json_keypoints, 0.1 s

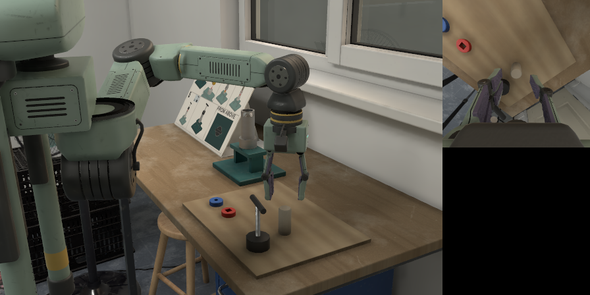R 586 106 111, 0 0 -100, 91 -42 0, 54. Base. Camera 297 -806 540, 16 93 -33, 98 -18 -3
{"arm": {"points": [585.5, 105.8, 231.0, 552.4, 121.5, 110.8, 619.4, 90.2, 111.1]}, "base": [0.0, 0.0, 0.000]}

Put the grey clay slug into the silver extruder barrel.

{"arm": {"points": [584.8, 105.1, 219.0, 558.1, 117.8, 98.9, 612.4, 92.3, 99.1]}, "base": [-0.1, -0.1, 0.000]}
